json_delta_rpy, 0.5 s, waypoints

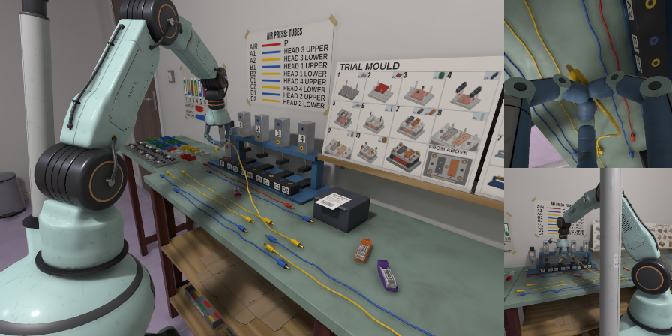R 462 275 157, 7 6 -100, 64 -77 0, 1, tips 0 -7 129, 9 3 132, -9 3 132. Base. Camera -111 -610 438, 60 73 -34, 77 -64 -2

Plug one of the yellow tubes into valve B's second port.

{"arm": {"position": {"x": 71.6, "y": -41.0, "z": -5.8}, "rotation": {"roll": -22.3, "pitch": -15.5, "yaw": 24.8}, "grip": 0.00, "thumb": {"thumb_x": 0.0, "thumb_y": 4.7, "thumb_z": -2.8}, "index": {"index_x": -12.9, "index_y": -5.1, "index_z": -10.0}, "middle": {"middle_x": 12.9, "middle_y": -5.9, "middle_z": -10.1}}, "base": {"forward": -0.1, "left": -0.2, "turn_left": 0.0}}
